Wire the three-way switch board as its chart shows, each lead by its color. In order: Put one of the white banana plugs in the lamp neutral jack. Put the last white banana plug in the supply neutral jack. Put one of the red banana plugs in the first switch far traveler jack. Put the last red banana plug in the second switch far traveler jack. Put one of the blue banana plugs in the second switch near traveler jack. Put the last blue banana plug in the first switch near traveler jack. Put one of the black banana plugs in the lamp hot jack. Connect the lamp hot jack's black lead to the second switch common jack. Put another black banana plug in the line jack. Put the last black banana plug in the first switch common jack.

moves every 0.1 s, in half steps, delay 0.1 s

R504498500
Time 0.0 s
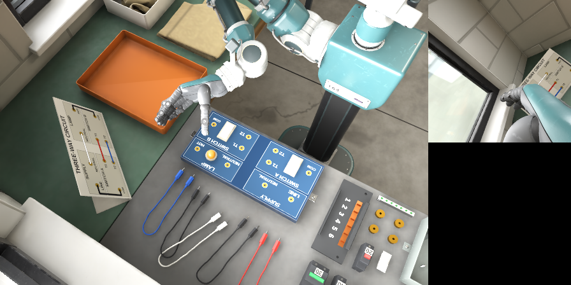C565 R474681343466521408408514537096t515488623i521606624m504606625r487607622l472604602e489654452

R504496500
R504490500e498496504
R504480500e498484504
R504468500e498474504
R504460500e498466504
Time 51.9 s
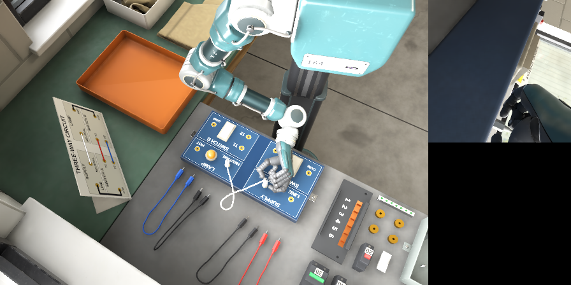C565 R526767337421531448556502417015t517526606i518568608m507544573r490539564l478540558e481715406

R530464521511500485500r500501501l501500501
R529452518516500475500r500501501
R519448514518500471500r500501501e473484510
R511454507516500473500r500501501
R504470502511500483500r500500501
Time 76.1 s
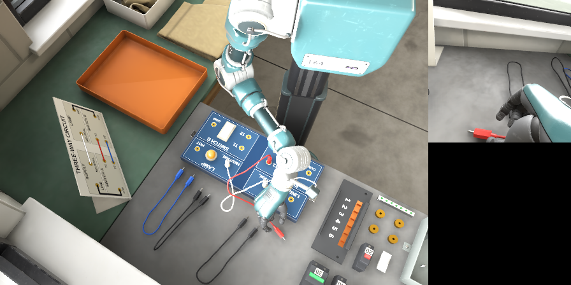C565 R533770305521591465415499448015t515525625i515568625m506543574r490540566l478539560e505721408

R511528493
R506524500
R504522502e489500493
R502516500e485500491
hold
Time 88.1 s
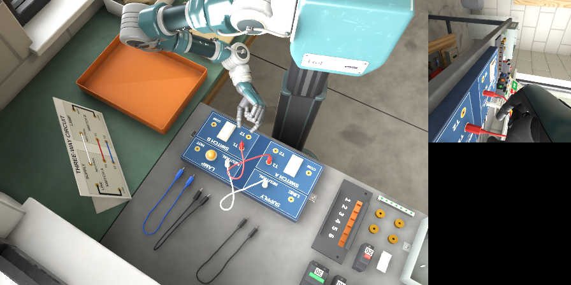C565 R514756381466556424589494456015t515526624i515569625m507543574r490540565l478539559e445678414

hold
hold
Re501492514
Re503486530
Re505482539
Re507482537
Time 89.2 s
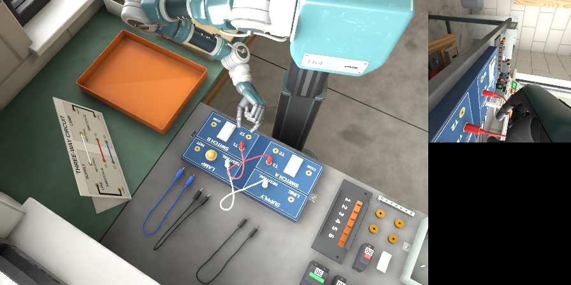C565 R514756381466556424589494456015t515526624i515569625m507543574r490540566l478539559e448673426

Rt500499500e515482537
R496484498506502499500t501500500
R494462498514502495500t501508498i501492498m500500499r500500499l500500499
R476444504525506494500t500501500i500498500m499500501r499500500l501500500
R452440518533510493500t501505499i501494499m499500500
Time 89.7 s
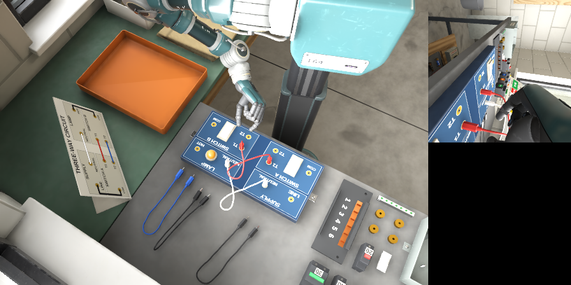C565 R513753381467560427589494455013t515527624i515567625m507543574r490540566l478539559e448667431

R423446530537512495500t501514496i502486496m500500498r500501498l500500498
R399456536536514497500t500501500i500498500m500501500r500501500l500500501
R381464526536514501500t501509498i501491498m500500499r500500499l500500499
R373470510536514503500t499490503i498510503m500500502r500500502l500500501
R373474481536514503500l500500501
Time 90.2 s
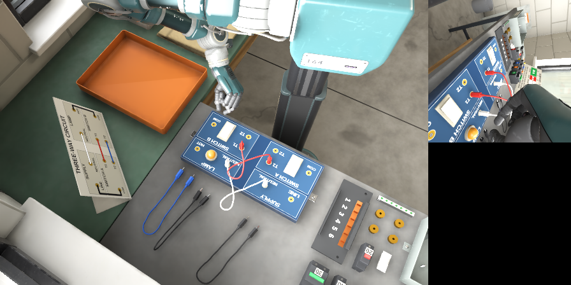C565 R492741389463580452584506446001t516535622i516558623m506544573r490541565l479539559e433642407

R377476456536514505500r500500501
R394478425536512505500
R414478401538510503500e558380362
R452478380540508499500e575390370
R493480371543504494500e584408385
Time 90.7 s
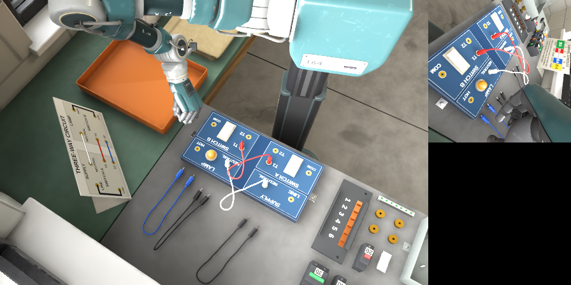C565 R463735376458589483577526442012t515528624i515566625m506544574r490540566l478539560e438612369

R544482385544502484500e571432424
R585484415544502474500e529462484
R590488455537502469500
R565494487527502470500e411552659
R544500508516502471500e405588679
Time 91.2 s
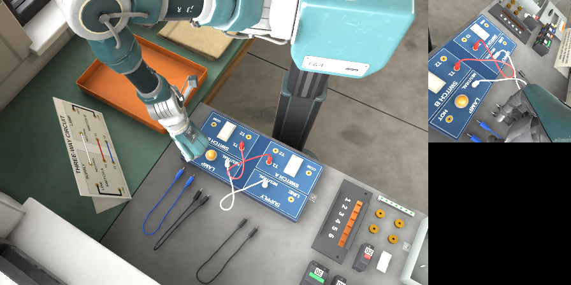C565 R474731352472594519581534451012t515527624i515566625m506544574r490540566l478539560e449598357

R543502512515502469500
R534506503519504463500
R519512494524508452500
R501514486522508454500
R485514483517506465500e498656594
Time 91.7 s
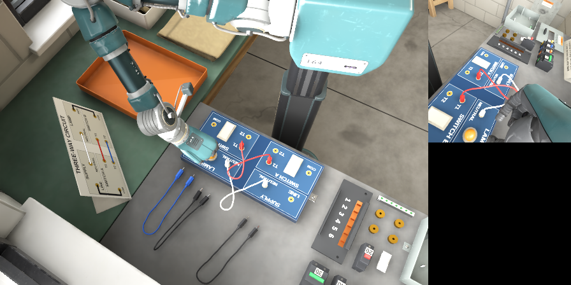C565 R483733353503593536586516452012t515527624i515566625m506544574r490540566l478539560e433623392

R477516482516506479500e519672590
R477520482513506483500e531664565
R479520484515504483500
R474526476515504483500
R457548458515502485500
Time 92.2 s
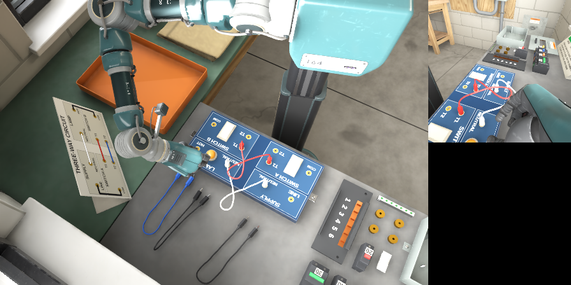C565 R478737349526584547585502447012t515527624i515566625m506544574r490540566l478539560e437661409

R440576445515502489500
R444592445511500493500
R457594458
R472588476
R483580489
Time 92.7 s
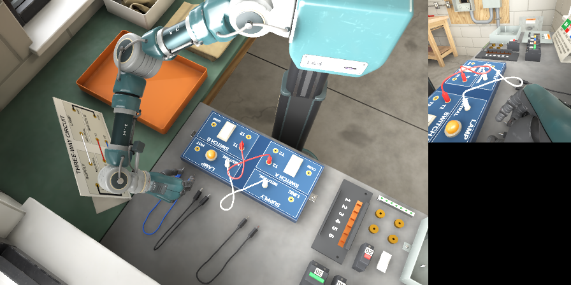C565 R466754338536576554584499446012t515527624i515566625m506544574r490540566l478539560e446687394

R492566497
R498550500
R500526502
hold
R502500502
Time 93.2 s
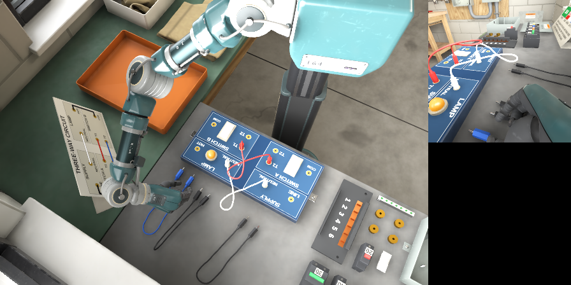C565 R464769337535576554584500446012t515527624i515566625m506544574r490540566l478539560e451694385

hold
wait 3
R502496502
hold
hold
hold
